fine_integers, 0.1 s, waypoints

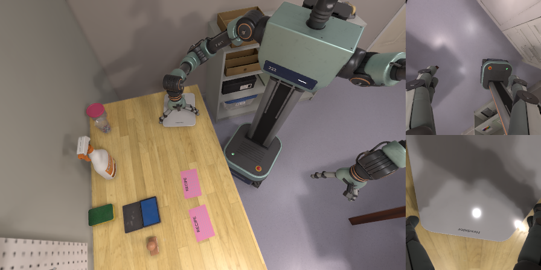R 436 -384 10, 8 10 -99, -79 61 0, 126, tips 0 -100 127, 12 102 129, -12 100 130. L 411 361 109, 0 0 -100, 0 -100 0, 126, tips 0 75 145, 12 -74 147, -12 -74 147. Camera 882 46 907, -42 -26 -87, -55 84 1
43641,-38403,961,-13258,27120,855,12610,0,-9972,12667,1151,10194,12932,-1152,9975,13028,41113,36096,10906,-31414,8,28,12610,0,7515,14544,1152,-7410,14652,-1151,-7410,14652

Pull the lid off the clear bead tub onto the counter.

43626,-38421,1961,-13073,27191,858,12610,0,-10092,12633,1152,10131,12876,-1151,10192,12849,41127,36061,10914,-31412,8,14,12610,0,7515,14544,1152,-7410,14652,-1152,-7410,14652
